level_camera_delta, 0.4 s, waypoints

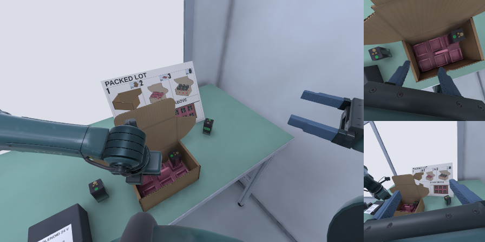R 265 215 286, -76 7 64, 64 0 77, 110. L -110 414 247, -7 94 33, 100 7 2, 64. Base. Camera 571, 0 67 75, 100 0 0

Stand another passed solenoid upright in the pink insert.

R500500500500500500500 L434506451490542495500
